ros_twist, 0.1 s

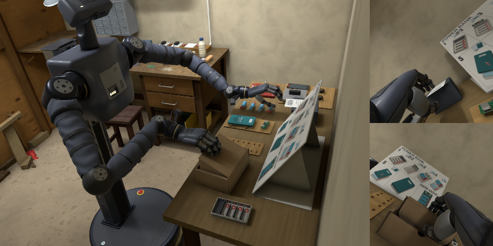R 541 -50 100, 57 7 -82, 82 -5 57, 39, tips 15 21 124, 21 74 125, 4 76 125, -12 74 121, -28 73 109. L 695 403 79, 81 3 -58, -58 -2 -82, 33, tips 15 -22 124, 21 -71 125, 4 -71 125, -12 -72 122, -27 -74 109. Base. Camera 877 -850 780, -40 74 -53, 91 41 -12

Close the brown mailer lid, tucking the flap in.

right_twist: {linear: {x: 0.000, y: 0.000, z: 0.000}, angular: {x: 0.00, y: 0.00, z: 0.00}}
right_gripper: {position: 0.035}
right_thumb: {thumb_x: 0.000, thumb_y: -0.017, thumb_z: 0.001}
right_index: {index_x: 0.000, index_y: 0.000, index_z: 0.000}
right_middle: {middle_x: 0.000, middle_y: 0.000, middle_z: 0.000}
right_ring: {ring_x: 0.000, ring_y: 0.000, ring_z: 0.000}
right_little: {little_x: 0.000, little_y: 0.000, little_z: 0.000}
left_twist: {linear: {x: 0.000, y: 0.000, z: 0.000}, angular: {x: 0.00, y: 0.00, z: 0.00}}
left_gripper: {position: 0.033}
left_thumb: {thumb_x: 0.000, thumb_y: 0.000, thumb_z: 0.000}
left_index: {index_x: 0.000, index_y: 0.000, index_z: 0.000}
left_middle: {middle_x: 0.000, middle_y: 0.000, middle_z: 0.000}
left_ring: {ring_x: 0.000, ring_y: 0.000, ring_z: 0.000}
left_little: {little_x: 0.000, little_y: 0.000, little_z: 0.000}
cmd_vel: {linear: {x: 0.000, y: 0.000}, angular: {z: 0.00}}
